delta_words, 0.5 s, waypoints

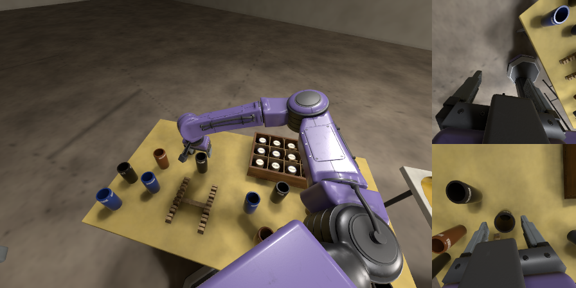R -67 566 450, 8 96 26, 96 0 -27, 72. L -489 400 27, 0 100 0, 87 0 48, 94. Base. Head -29 49. Camera 702, 0 75 66, 100 0 0

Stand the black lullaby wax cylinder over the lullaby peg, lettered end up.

R down 38 tipaway 1 L right 0 B500500500 E500500
